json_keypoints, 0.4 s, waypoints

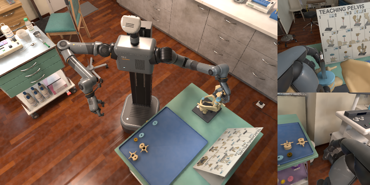R 484 -145 225, -12 44 -89, 99 15 -6, 28, tips 17 16 108, 27 77 109, 6 43 74, -13 40 67. L 232 646 205, 38 -31 -87, -47 -88 11, 26, tips 17 -17 108, 27 -75 109, 6 -44 74, -13 -40 66. Base. Camera 1070 269 1389, -55 -14 -82, -20 98 -3
{"right": {"points": [498.4, -198.7, 331.3, 460.2, -148.9, 226.3, 507.2, -141.7, 223.4], "thumb": [17.5, 15.8, 107.5], "index": [26.7, 76.7, 109.2], "middle": [5.6, 43.4, 74.4], "ring": [-13.1, 40.3, 66.6]}, "left": {"points": [186.3, 683.7, 309.7, 221.3, 626.1, 207.8, 242.6, 666.3, 202.7], "thumb": [17.1, -17.3, 107.9], "index": [26.6, -75.3, 109.5], "middle": [5.6, -43.7, 74.2], "ring": [-13.1, -40.0, 65.8]}, "base": [0.0, 0.0, 0.000]}

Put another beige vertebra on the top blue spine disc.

{"right": {"points": [498.5, -198.9, 331.3, 460.3, -149.1, 226.2, 507.3, -141.9, 223.4], "thumb": [17.4, 15.9, 107.5], "index": [26.8, 76.5, 109.2], "middle": [5.6, 43.5, 74.0], "ring": [-13.2, 40.3, 66.7]}, "left": {"points": [180.3, 688.7, 324.2, 215.3, 631.1, 222.3, 236.6, 671.4, 217.1], "thumb": [17.1, -16.8, 107.9], "index": [25.9, -75.5, 109.4], "middle": [5.6, -43.9, 74.7], "ring": [-13.1, -40.0, 66.8]}}
